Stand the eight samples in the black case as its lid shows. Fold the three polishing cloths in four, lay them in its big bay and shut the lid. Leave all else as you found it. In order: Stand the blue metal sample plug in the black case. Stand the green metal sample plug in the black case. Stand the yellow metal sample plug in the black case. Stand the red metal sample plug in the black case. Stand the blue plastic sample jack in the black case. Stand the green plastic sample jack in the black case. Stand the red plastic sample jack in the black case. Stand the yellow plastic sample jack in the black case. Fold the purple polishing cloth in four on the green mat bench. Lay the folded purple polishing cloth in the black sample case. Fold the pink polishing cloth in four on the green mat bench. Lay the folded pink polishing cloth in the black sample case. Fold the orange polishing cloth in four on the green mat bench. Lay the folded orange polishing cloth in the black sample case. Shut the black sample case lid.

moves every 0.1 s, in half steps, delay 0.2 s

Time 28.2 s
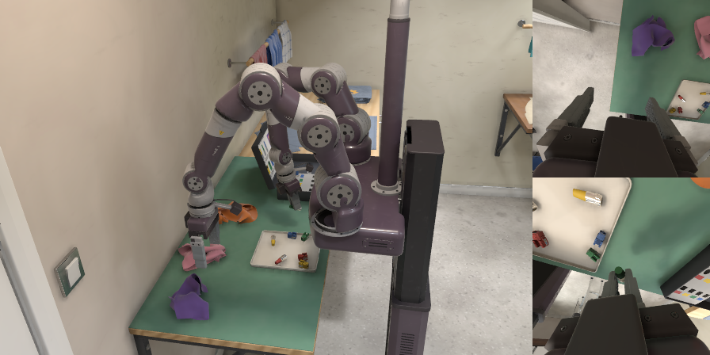C528 R514737628519598506466501594015e507611622 L450693501500600501524499597094e492581500

R498494534498534516500
R498494534498534518500
R498494534498536518500
R498496536500536518500
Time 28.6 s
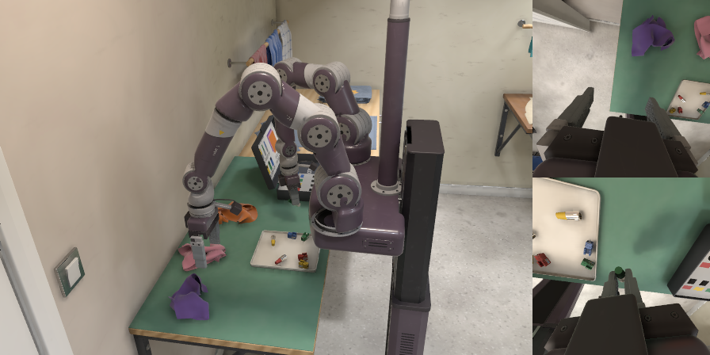C528 R513736635508600500490500599015e514610630 L450693501500600501524499597094e492581500

R498496536502534516500
R498496536504534516500
R498494536504534518500
R499494538504534518500
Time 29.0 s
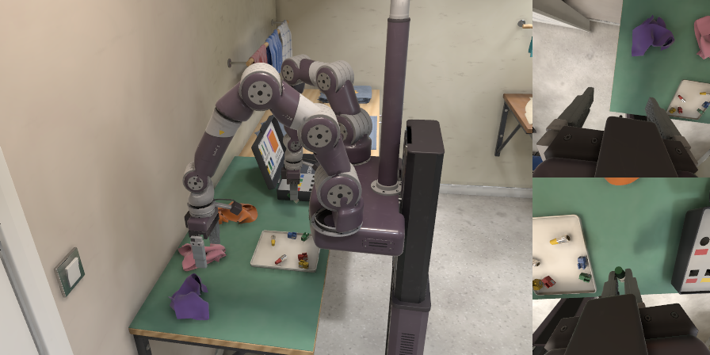C528 R512736643496600501516500599015e522610635 L450693501500600501524499597094e492581500

R499496538506534517500
R499496540508534515500
R499496540508534515500
R499496540510534515500
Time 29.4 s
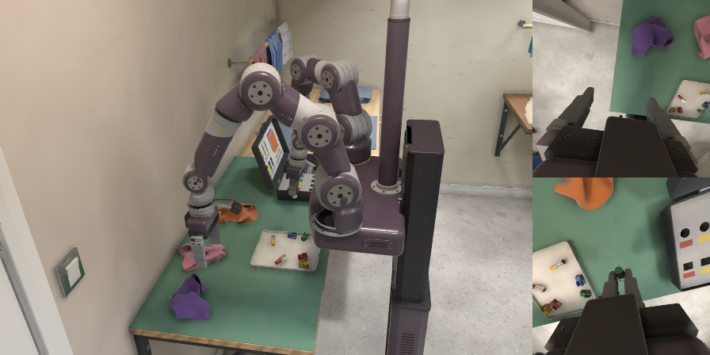C528 R512735651484598507539500592015e529611636 L450693501500600501524499597094e492581500

R499496540510534515500e531514476 Le498500500
R501494540512534515500e531516472 Le496500500
R503494540512536515500e527518473 Le496498500
R503496540514536512500e519518478 Le496498500
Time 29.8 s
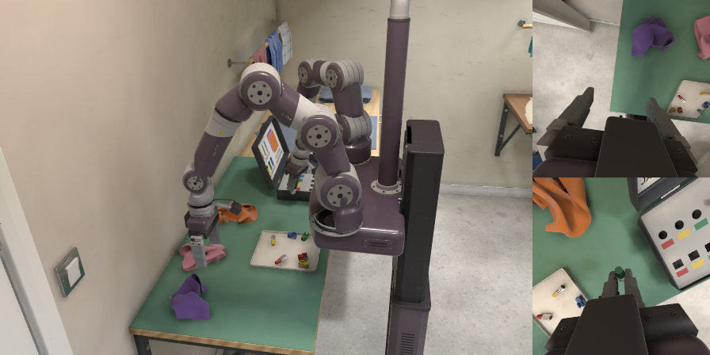C528 R511735660476595518561500579015e535613633 L450693501500600501524499597094e492581500

R503498542514534512500e512518482 Le496498500
R503498542515534510500e507518487
R505496544515534510500e500514496 Le502502500
R507496541515534508500e489510509
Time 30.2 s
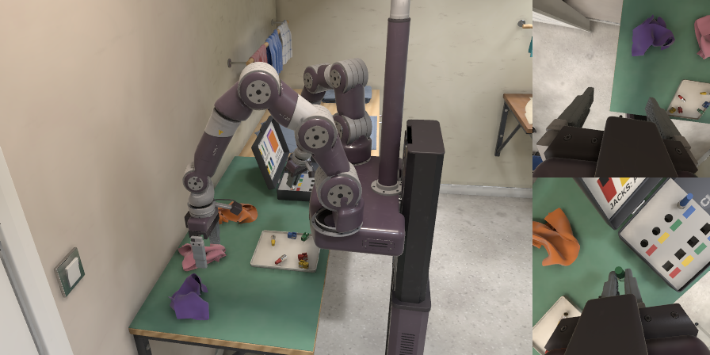C528 R511735669474591533579500561015e538617629 L450693501500600501524499597094e491581500

R507496541517536508500e482508518
R507498541517536506500e476512519
R507498541517534504500e476516515
R507498541517534504500
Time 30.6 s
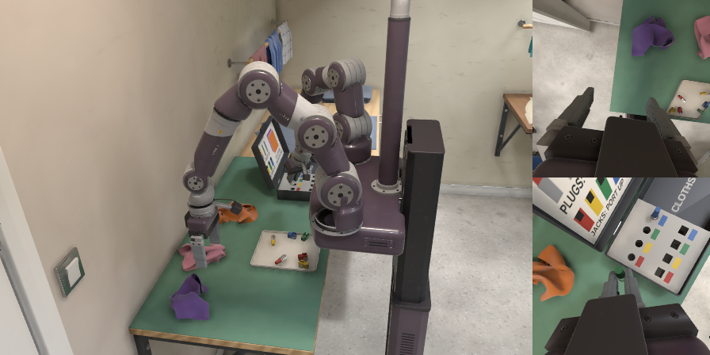C528 R512734678479585548592500539015e535619632 L450693501500600501524499597094e491580500

R509498539519536504500
R509496539518536502500
R508498537518534502500
R506498538518534500500
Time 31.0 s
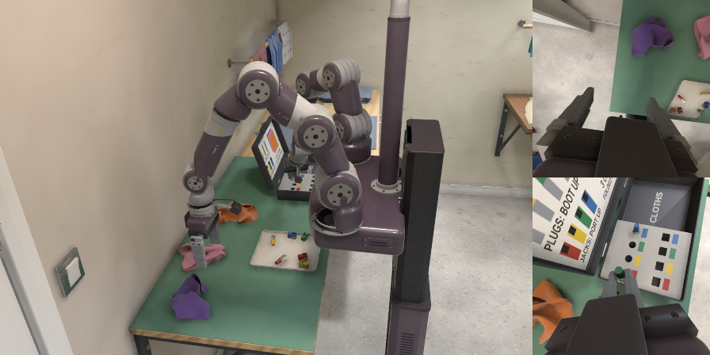C528 R513734686491578562599500515015e530623634 L450693501500600501524499597094e491580500

R509500539518534500500
R511504541516534498500
R511512543516530498500
R512532547512522497500
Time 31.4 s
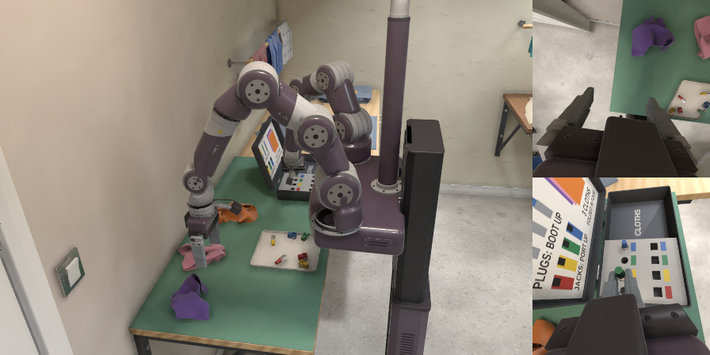C528 R515735695507570571600500490015e524629637 L450693501500600501524499597094e491580500

R512546547506512497500
R511546539502506500500
R507534525
R503516512
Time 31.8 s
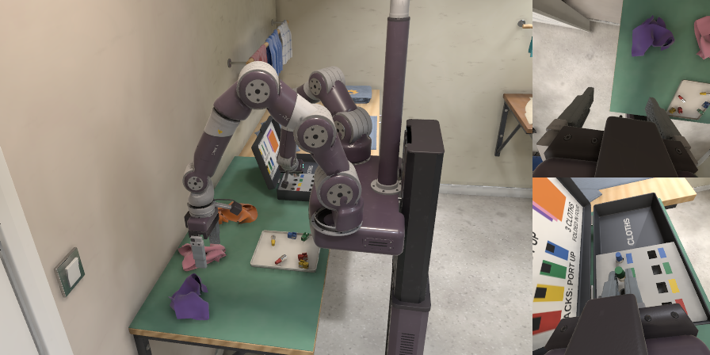C528 R517743705517566573598499478015e522641642 L450693501500600501524499597094e491580500

hold
hold
hold
R500500498
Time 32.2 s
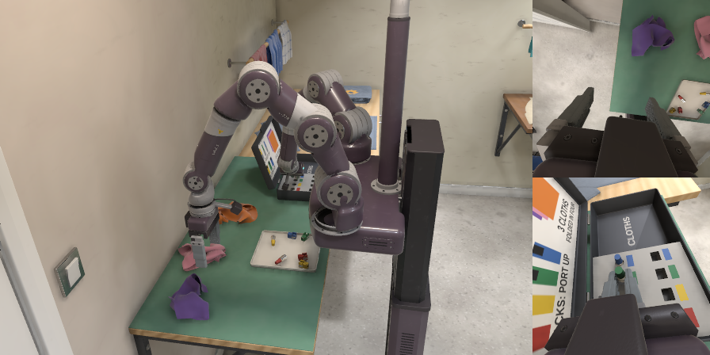C528 R517745707516566574598500478015e522643643 L450693501500600501524499597094e491580500

hold
R500500498500500502500
R498502496502500504500
R498504496502500504500
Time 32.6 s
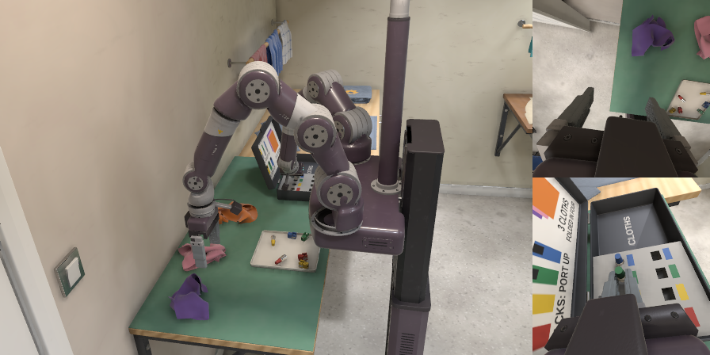C528 R517746707516566574598500479015e522643643 L450693501500600501524499597094e491580500

hold
R500504498
R502506498
R502510498
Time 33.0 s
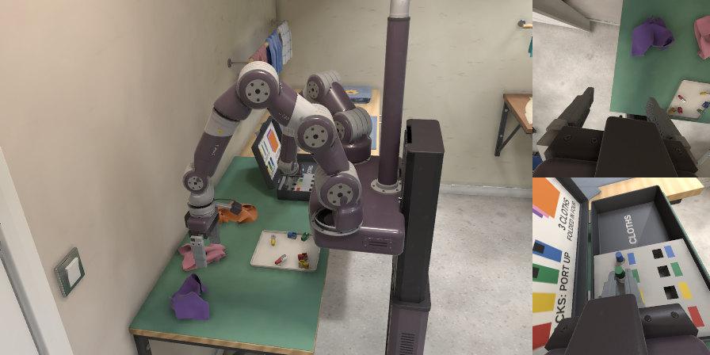C528 R517747707515565574598502478015e522645643 L450693501500600501524499597094e491580500

R502510500
R502508500
R502502498
hold
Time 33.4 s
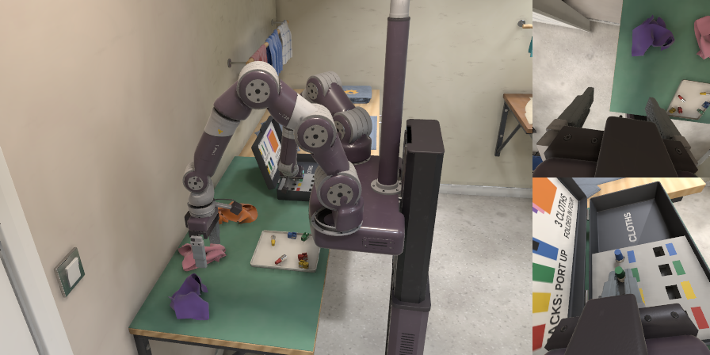C528 R517749707515565574598502478015e522647643 L450693501500600501524499597094e491580500

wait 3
R502498496
hold
hold
R500496498
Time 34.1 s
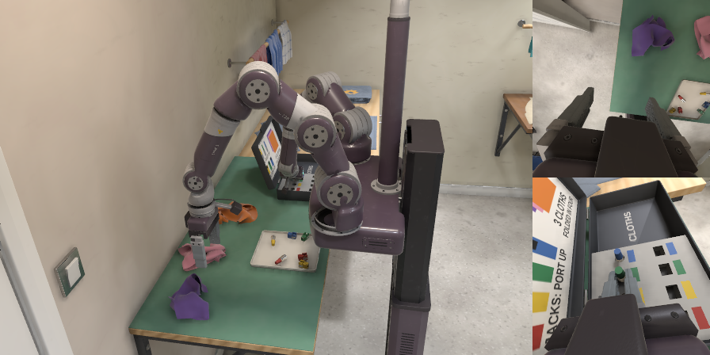C528 R517749706515565574598502479015e522647643 L450693501500600501524499597094e491580500

hold
R502496498500500502515
R502498498
hold
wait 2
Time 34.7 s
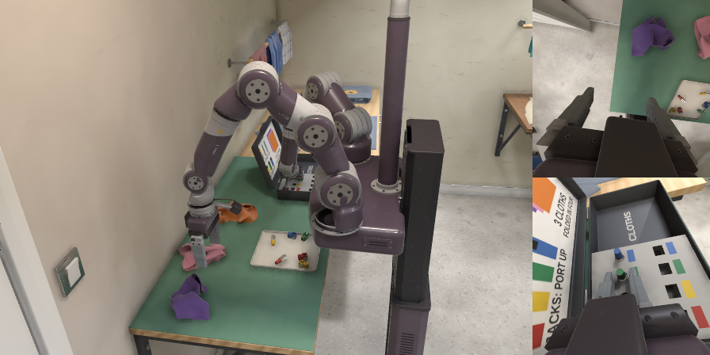C528 R517749706515565574598503478030e522647643 L450693501500600501524499597094e491580500

hold
R498474486
R495450472500498500500
R489434457496490500500
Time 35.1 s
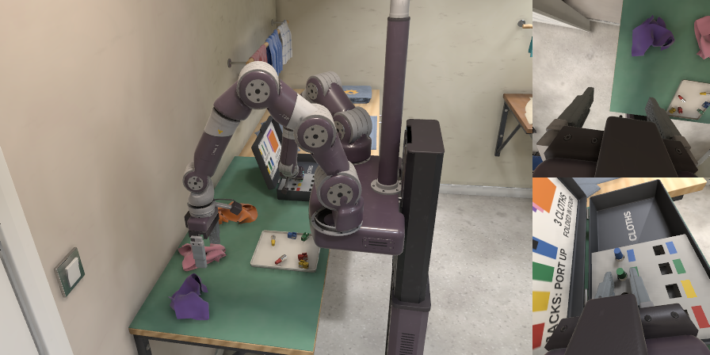C528 R517749706515566574598503478030e522645642 L450693501500600501524499597094e491580500

R486436447492482501500
R486454449488474499500
R487478457486468500500
R488494463484466500500
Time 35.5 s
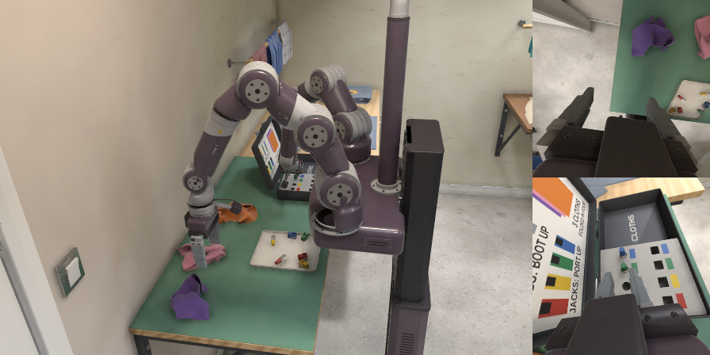C528 R514736697507568573599502488030e523630637 L450693501500600501524499597094e491580500

R488498463484466500500
R488498463484466498500
R487496461486466498500
R489498459485466496500
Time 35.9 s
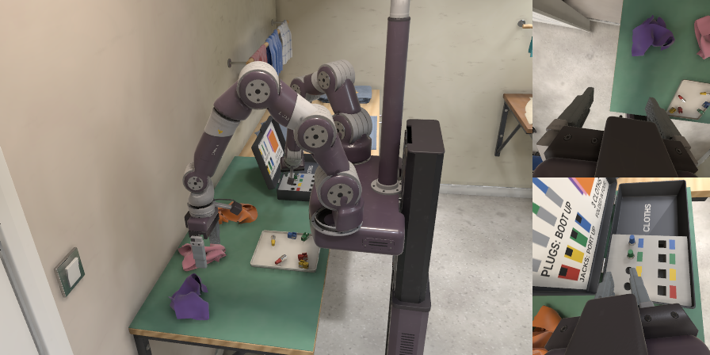C528 R511735689491575565599502511030e528625635 L450693501500600501524499597094e491580500

R489498461483466496500e523482487
R489498461483464494500
R489496461483464494500
R489496461485466494500
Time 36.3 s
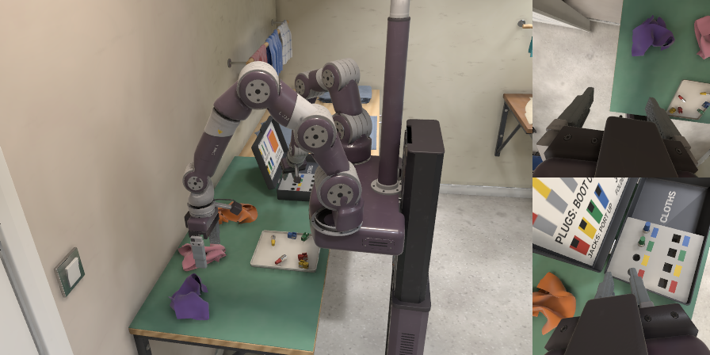C528 R508734682480582553594501535030e532621632 L450693501500600501524499597094e491580500

R491498461485466492500
R491498459485466492500
R493498461485466490500
R495498458487466489500
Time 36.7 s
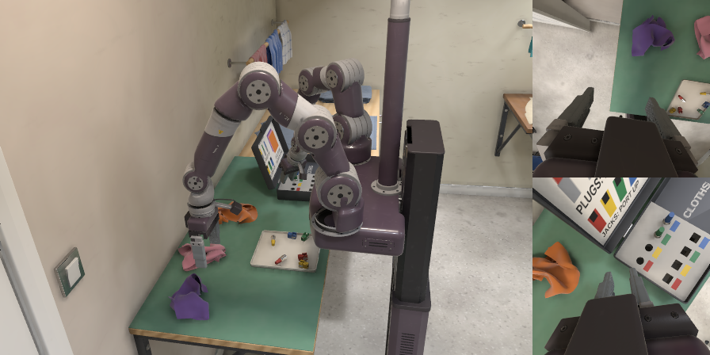C528 R506734674473588539582500557030e534617632 L450693501500600501524499597094e491580500

R495498460486466488500
R495498458486466488500
R495498460488466487500
R495500460488466485500
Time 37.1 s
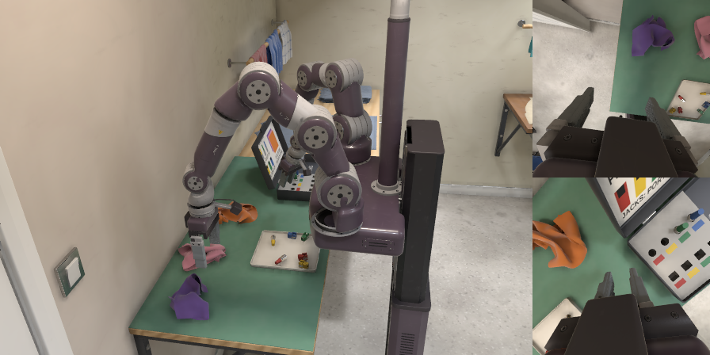C528 R505734666474594524566500575030e531613635 L450693501500600501524499597094e491580500

R495500460490466485500
R496500462490468485500
R498498462492468485500
R498500462494468485500
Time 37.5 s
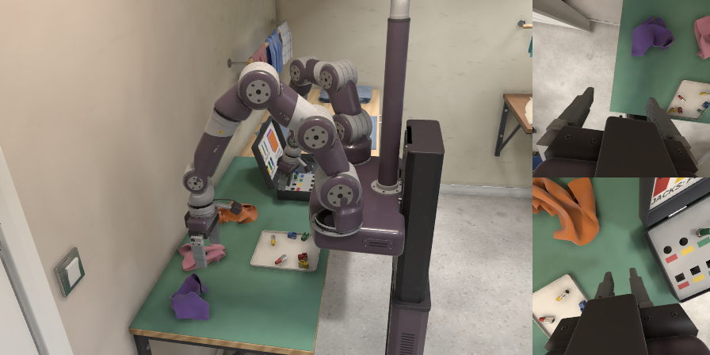C528 R503734658480597511546499589030e524610638 L450693501500600501524499597094e491580500

R498500462494466483500 Le504504500
R498500462494466483500
R498500464496468482500
R498500466498468482500
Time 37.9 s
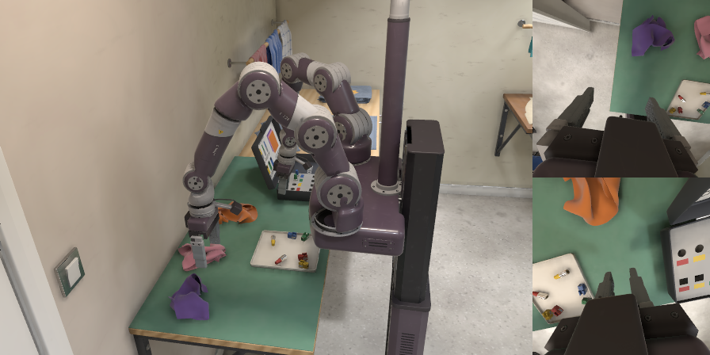C528 R502734649492600502521499598030e515608639 L450693501500600501524499597094e492581500

R498500466498468482500
R498500466498468484500
R498500468500468484500
R498500468502466484500
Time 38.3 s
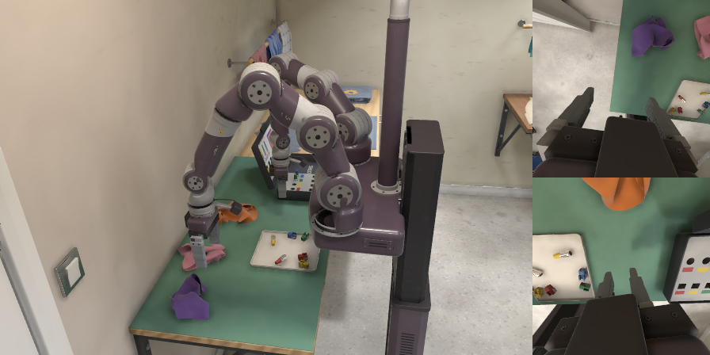C528 R502734643503600501500499600030e505608637 L450693501500600501524499597094e492581500

R498502468502466482500
R498502468504468483500
R498500468504468483500
R496500470506466483500
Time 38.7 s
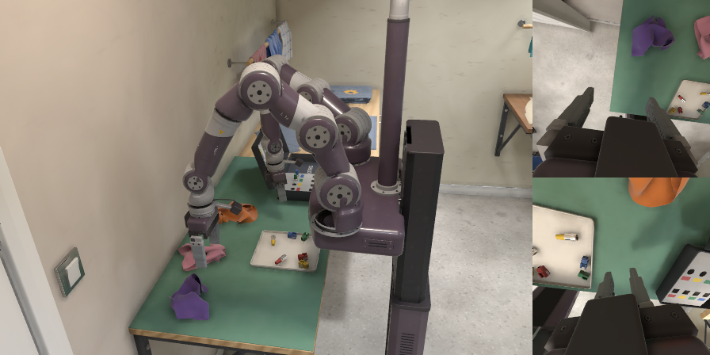C528 R501734637515599504476500597030e497609629 L450693501500600501524499597094e492581500

R496502470506466485500
R498502470506468485500
R499500472508468485500
R497502472509466487500
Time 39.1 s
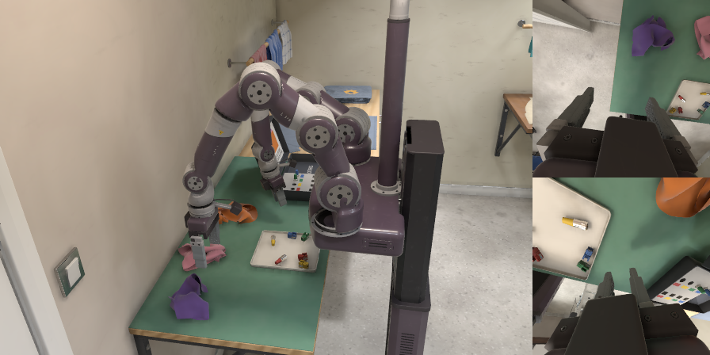C528 R500735631524596513453500588030e491611619 L450693501500600501524499597094e492581500

R495502472509466487500
R495502472511466489500
R495502472511466489500
R495502472511466489500
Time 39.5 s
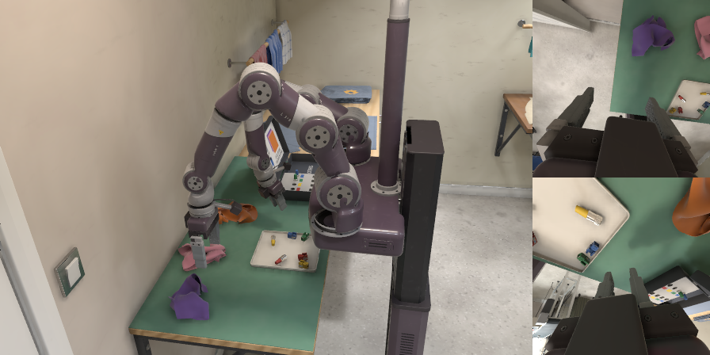C528 R498735625530592526434500575030e486614607 L450693501500600501524499597094e492581500

R493502473511468491500
R493502473513468492500
R493502473513466492500
R493502475513466492500
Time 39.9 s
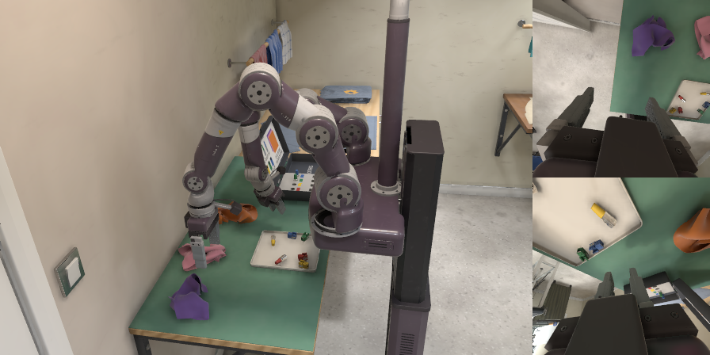C528 R497736619528587541418500557030e483618593 L450693501500600501524499597094e492581500

R491504475511466495500
R491504473511464495500
R489504473514464496500
R489504473514466498500
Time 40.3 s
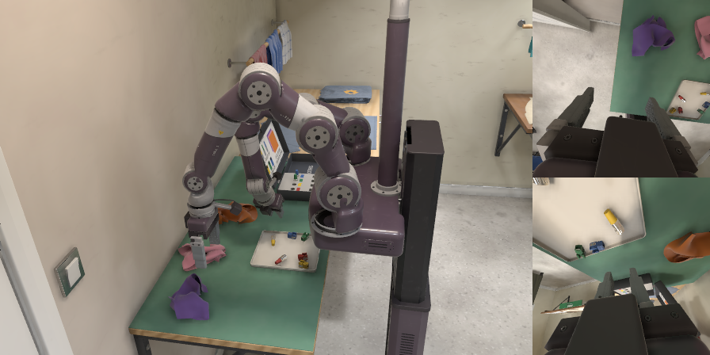C528 R494737613520581555406500534030e482622579 L450693501500600501524499597094e492581500

R491510475512468499500
R493534479510474499500
R494556485508480499500
R497558494504488500500
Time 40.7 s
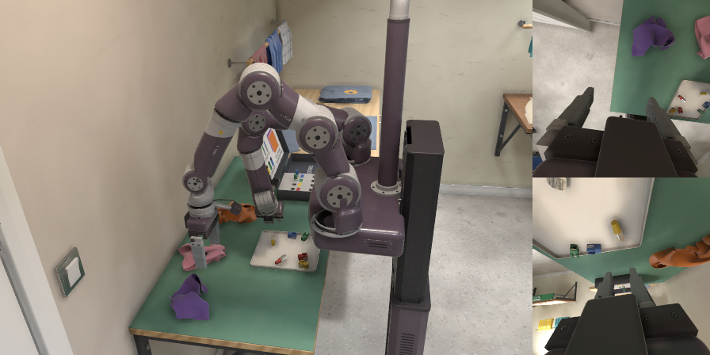C528 R492739607507575566401500511030e484629566 L450693501500600501524499597094e492581500

R500546500
R504526502
hold
hold
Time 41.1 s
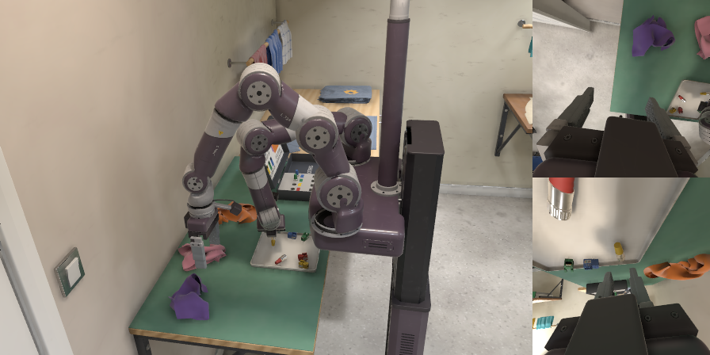C528 R491750606503573569400500504030e484640564 L450693501500600501524499597094e492581500

hold
hold
hold
R500500502
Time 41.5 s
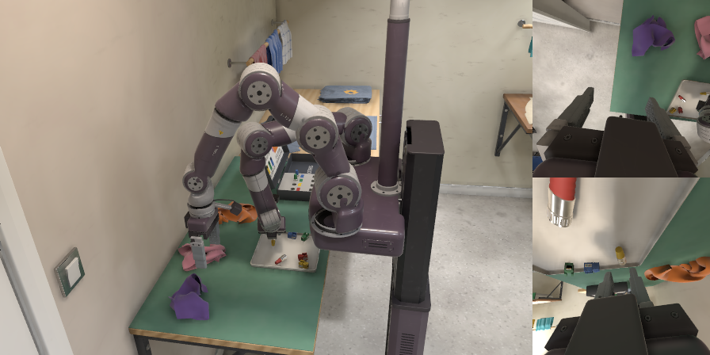C528 R491750606503573568400500504030e484640564 L450693501500600501524499597094e492581500

R500500504
hold
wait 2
R502508502
R500520502
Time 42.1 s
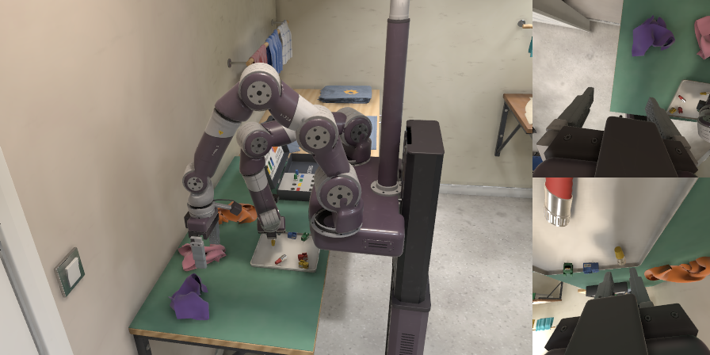C528 R491750606503573568400500504030e483640564 L450693501500600501524499597094e492581500

R498532504
R498536504
R500532504
R500522502
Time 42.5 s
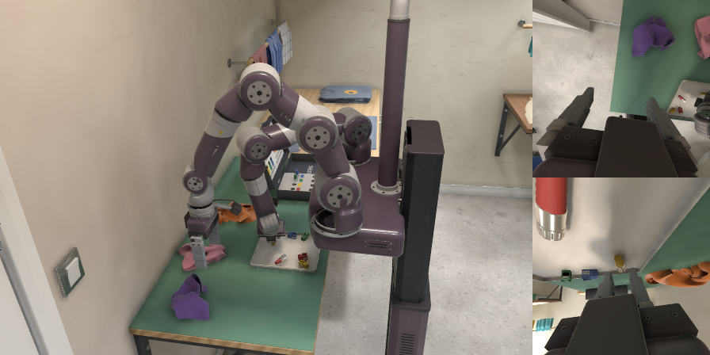C528 R490757607503573568400500504030e483646565 L450693501500600501524499597094e492581500

R500512500
hold
hold
R502500502500500500492
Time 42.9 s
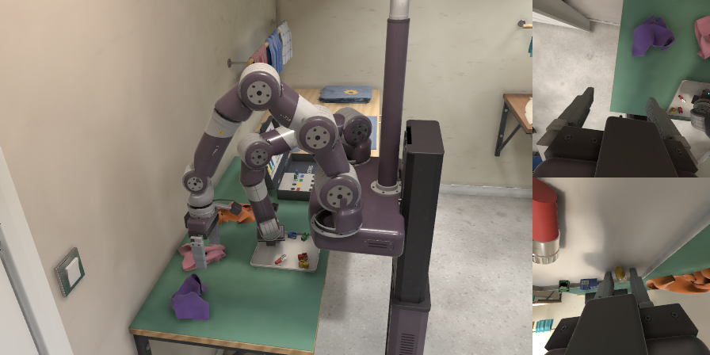C528 R490760607503573569400500504030e483649565 L450693501500600501524499597094e492581500

hold
R502500502500500500492
hold
R502500502498500500493
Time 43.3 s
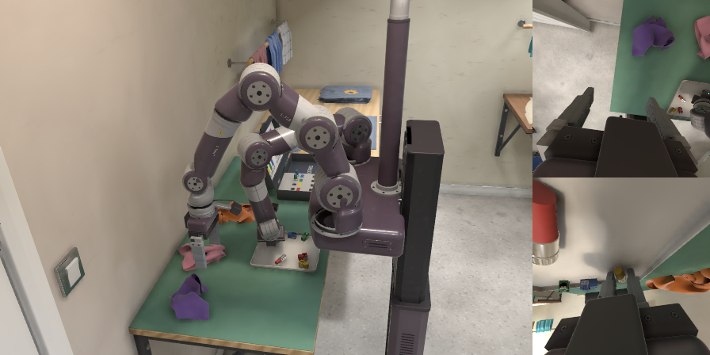C528 R490760607503573569400500504017e483649565 L450693501500600501524499597094e492581500

hold
hold
hold
R502472500500500500493
R502444502500502500500
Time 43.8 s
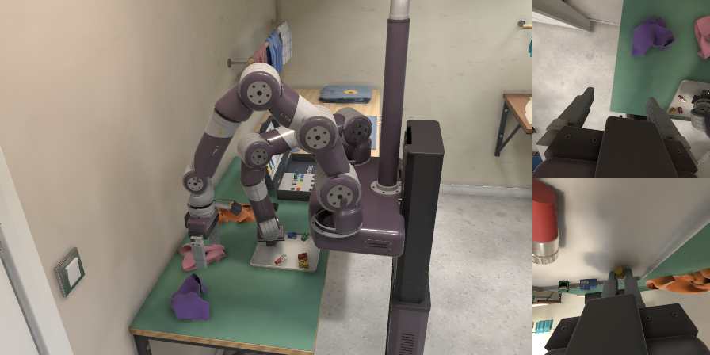C528 R490759607503573568400500504016e483649565 L450693501500600501524499597094e492581500

R507422507498510500500
R510416513496518498500
R513436521492526499500
R513464525490534501500
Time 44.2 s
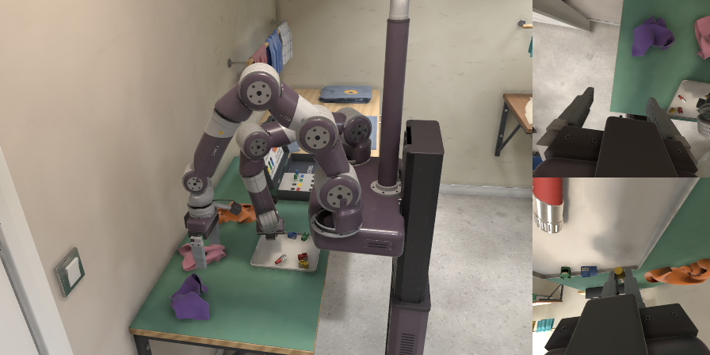C528 R491748607505574567400500508015e483634568 L450693501500600501524499597094e492581500

R513484527488538501500
R515490526488538503500
R515492526488536503500
R513492525489536505500
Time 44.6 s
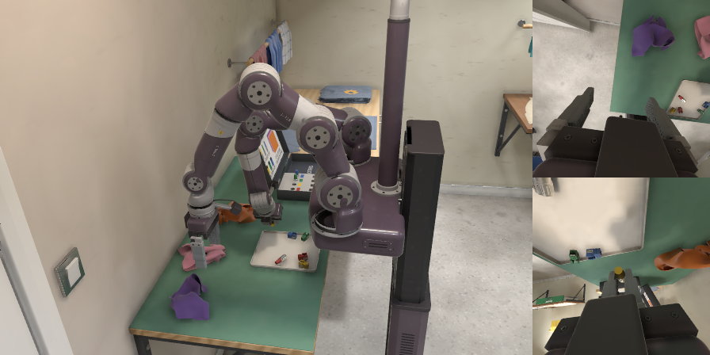C528 R493741612520579558405501531015e481626580 L450693501500600501524499597094e492581500

R513492523487536506500
R513494523489536507500
R513494525489536507500
R513494525489534507500
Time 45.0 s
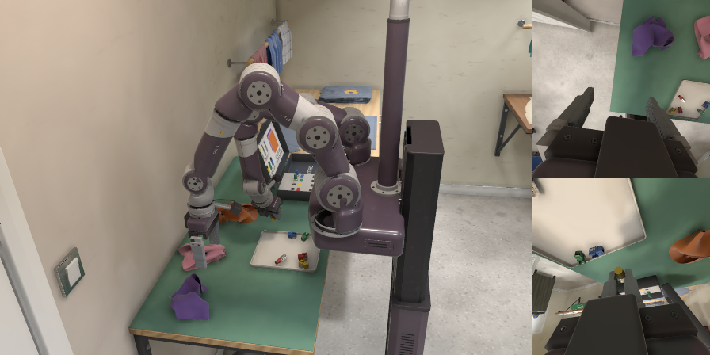C528 R495740617530585544416501555015e482622593 L450693501500600501524499597094e492581500

R511492523489534509500
R509492523491536511500
R509494523491536511500
R509494523491534513500
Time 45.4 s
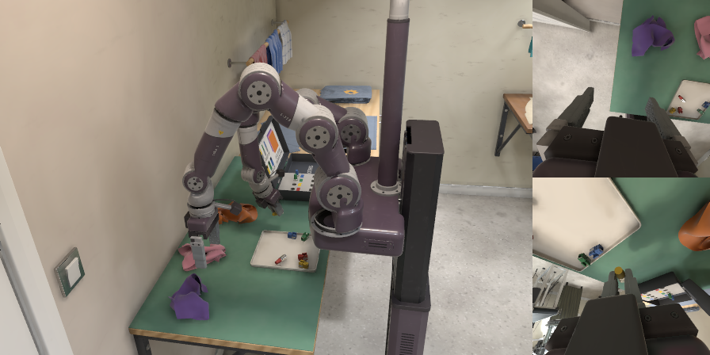C528 R497738622534590529432502574015e484618606 L450693501500600501524499597094e492581500

R509494525491534513500
R509494525493534513500
R509494523494534515500
R507494523494534515500
